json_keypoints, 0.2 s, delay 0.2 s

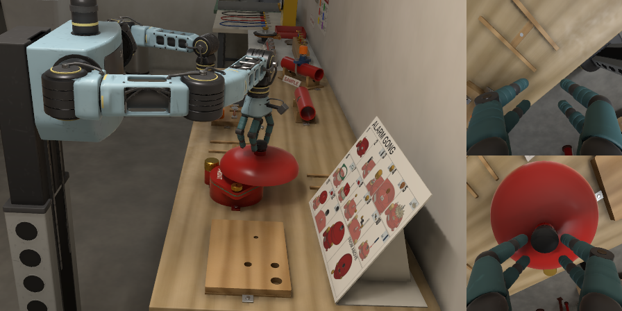R 473 79 159, 0 0 -100, -53 -85 0, 46, tips 19 -31 131, 19 31 131, -19 30 131, -19 -30 131. L 315 414 120, 0 0 -100, -70 -71 0, 44, tips 18 30 131, 19 -30 131, -19 -29 131, -19 30 131. Base. Camera 415 -1280 733, 0 91 -41, 100 2 4
{"right": {"points": [473.4, 78.7, 279.4, 490.6, 106.6, 159.4, 455.5, 50.9, 159.5], "thumb": [18.6, -30.9, 130.8], "index": [18.6, 31.2, 131.4], "middle": [-18.6, 30.3, 130.7], "ring": [-18.6, -30.4, 130.8]}, "left": {"points": [315.1, 414.3, 240.5, 292.2, 391.3, 120.6, 337.2, 437.1, 120.4], "thumb": [18.4, 30.2, 131.1], "index": [18.6, -30.3, 131.2], "middle": [-18.6, -29.4, 130.7], "ring": [-18.6, 29.8, 130.8]}, "base": [0.0, 0.0, 0.000]}

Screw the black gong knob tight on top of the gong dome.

{"right": {"points": [472.8, 78.3, 279.3, 485.0, 97.6, 159.3, 460.4, 58.7, 159.4], "thumb": [18.6, -18.9, 130.8], "index": [18.6, 19.2, 130.4], "middle": [-18.6, 19.2, 130.7], "ring": [-18.6, -18.4, 130.8]}, "left": {"points": [315.0, 414.0, 240.6, 292.2, 391.1, 120.7, 337.1, 436.7, 120.5], "thumb": [18.4, 30.9, 131.4], "index": [18.6, -30.2, 131.2], "middle": [-18.6, -29.7, 130.8], "ring": [-18.6, 29.6, 130.9]}, "base": [0.1, -0.1, 0.000]}
